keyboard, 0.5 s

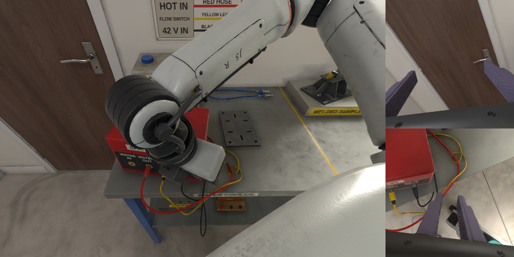R 28 357 197, 31 92 22, 85 -16 -51, 27. L -426 -31 88, -36 15 92, 90 31 30, 128. Base. Head -29 46. Camera 1364, 0 72 69, 100 0 0

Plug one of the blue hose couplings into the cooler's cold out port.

R> d99 r2 w62 k1 e14 l2
